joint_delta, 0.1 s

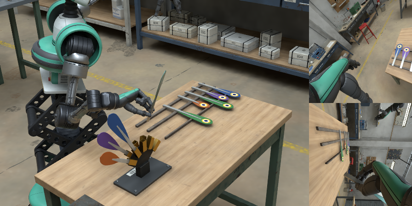R joints -12 18 89 116 98 -89 -103, 245 -591 178, 73 -41 -55, 62 73 28, 7, tips 15 35 125, 24 57 126, 5 57 125, -9 40 60, -20 38 55. L joints 119 25 -77 94 -105 97 -114, 528 17 351, 0 0 -100, -100 0 0, 96, tips 15 12 123, 21 -106 124, 4 -106 125, -13 -107 122, -28 -104 102. Torso joints 212. Base. Camera -138 -2014 1015, 24 85 -48, 95 -29 -4

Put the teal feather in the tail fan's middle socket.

R497503543499471520449493t501521492i499489496m500492496r500500500l500501500 B500500500
